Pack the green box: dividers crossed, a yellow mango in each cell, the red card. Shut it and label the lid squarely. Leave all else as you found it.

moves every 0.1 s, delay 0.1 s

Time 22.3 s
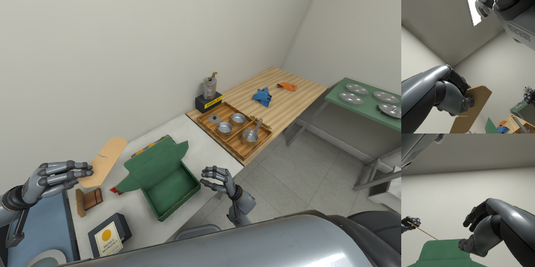C551 R503627297403491521515406531026t516525624i525568625m506568624r487540566e570615211 L420593287580534549469594485000t517458623i524445624m506443623r487458557e424616196

L533493493499509483500
L533498492498509483500e517499488
L533504492496510484500e509494483
L533510492494510485500e509494485
L532517493493510486500e508494487
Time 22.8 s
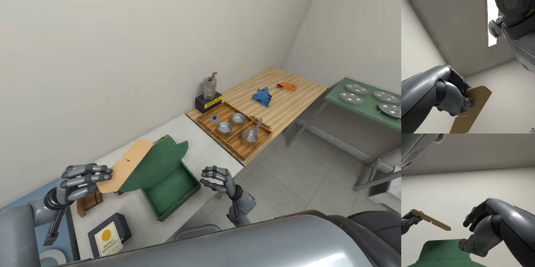C551 R503627297403491521515406531026t516525624i525568625m506568624r487540566e570616211 L438591283594508532497599484000t517458623i524445624m506443623r487458557e433617191

L531522494491511488500e501494488
L530527495489511489500e500495491
L528530497488511490500
L527533498488510491500
L527535500487510491500
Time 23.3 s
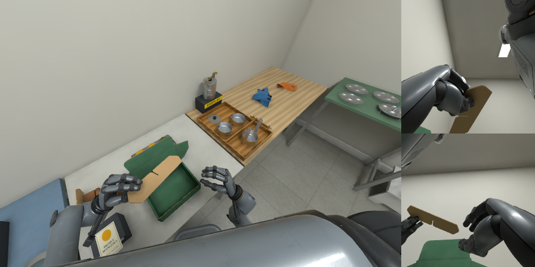C551 R503627297403491521515406531026t516525624i525568625m506568624r487540566e570616211 L455604280599490513514592465000t517458623i524445624m506444623r487458557e436614186

L525533503488509493500
L521529504490508495500
L512517503494505497500
L503506501
hold
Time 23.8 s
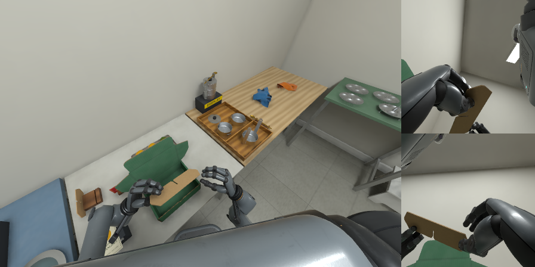C551 R503627297403491521515406531026t516525624i525568625m506568624r487540566e570615211 L466617280598480502518583447000t517458623i524445625m506444623r487458557e439616189

hold
R492497497497502499500e503496492 Lt503483493i499512495r500499499
R483494495494504497500e504492486
R482494497495503497500e500494490
R483496501497502499500e495499498
